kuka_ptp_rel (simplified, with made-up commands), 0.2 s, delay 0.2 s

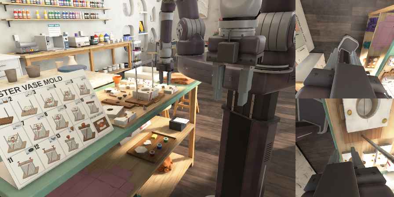R joints 100 20 49 102 4 9 -134, 9 -476 961, 1 0 -100, 50 -86 1, 39. L joints 20 -5 32 110 0 43 0, 339 289 1156, -1 -1 -100, 35 -94 0, 42. Torso joints 850. Base. Camera 689 580 1307, -44 -83 -34, -88 48 -3

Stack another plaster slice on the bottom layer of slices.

R: PTP_REL {A1 3.41, A2 5.85, A3 -1.87, A4 -6.22, A5 -0.04, A6 2.28, A7 -3.81}
L: PTP_REL {A1 0.03, A2 0.07, A3 0.00, A4 -0.06, A5 0.01, A6 0.00, A7 -0.04}
